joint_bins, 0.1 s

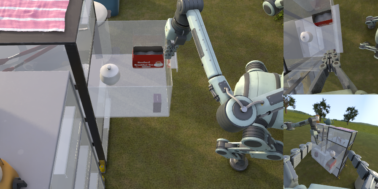R joints 16 36 36 132 -79 79 -12, 457 -240 427, 62 78 -7, 78 -63 -6, 116. L joints 86 40 -68 101 -98 98 -13, 588 131 256, 22 -10 -97, -93 -32 -18, 0. Torso joints 80. Camera 486 902 1045, 15 -58 -80, -97 -24 -1

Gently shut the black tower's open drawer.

128 128 128 128 128 128 128 255 125 130 130 146 120 120 145 1 128
